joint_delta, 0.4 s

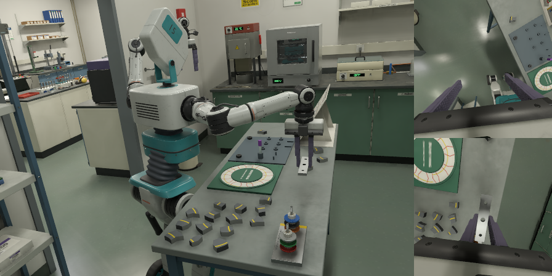R joints 81 128 -73 92 -84 99 -57, 113 -681 999, 1 0 -100, 39 -92 0, 30. L joints 157 24 -137 67 -35 107 -154, 437 242 1277, 0 0 -100, 0 -100 0, 128. Torso joints 347. Base. Camera -918 -1236 1519, 66 67 -32, 69 -72 -10

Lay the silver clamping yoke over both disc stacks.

R514574463378474495294492 L500500500500500500499500
